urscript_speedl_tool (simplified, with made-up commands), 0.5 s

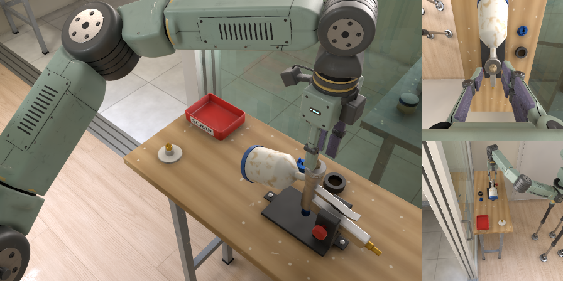R 161 506 457, 0 100 0, 69 0 73, 36. Base. Camera 714, -3 72 70, 100 5 0

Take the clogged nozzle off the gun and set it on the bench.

speedl(in_tool([0.000, 0.001, 0.029, 0.00, 0.00, 0.00]), a=5)
rq_move(255)
set_base([0.000, 0.000, 0.000])
